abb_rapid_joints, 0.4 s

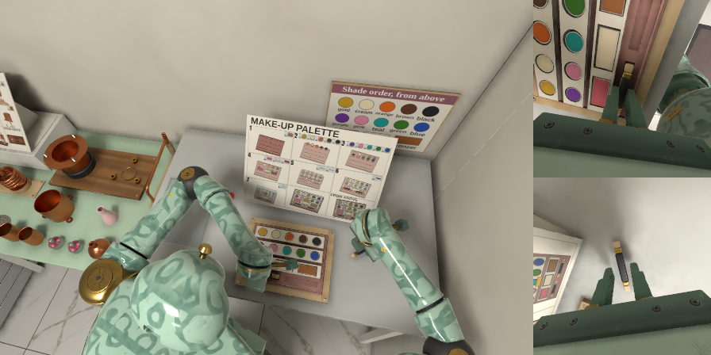R joints 111 50 -90 105 -133 114 -128, 569 -258 36, 14 -9 -99, -57 -82 0, 27. L joints 106 3 -82 121 -135 126 1, 357 -30 37, 11 3 -99, -95 -31 -11, 12. Torso joints 207. Base. Camera 192 -190 935, 43 29 -86, 49 -87 -5
T_ROB_R: MoveAbsJ [110.5,49.6,-89.5,105.5,-133.1,114.1,-127.6], vmax, fine, tool0;
T_ROB_R: g_MoveTo 26.9;
T_ROB_L: MoveAbsJ [105.9,2.8,-82.2,121.3,-135.1,126.2,1.3], vmax, fine, tool0;
T_ROB_L: g_MoveTo 11.9;
Set_torso [207.2];
Set_base [0.0,0.0,0.0];

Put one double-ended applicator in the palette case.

T_ROB_R: MoveAbsJ [108.8,49.9,-90.8,108.2,-137.2,111.6,-123.7], vmax, fine, tool0;
T_ROB_L: MoveAbsJ [105.3,2.9,-82.8,121.5,-135.5,125.7,1.8], vmax, fine, tool0;
T_ROB_L: g_MoveTo 6.8;
Set_base [-0.1,0.0,0.0];
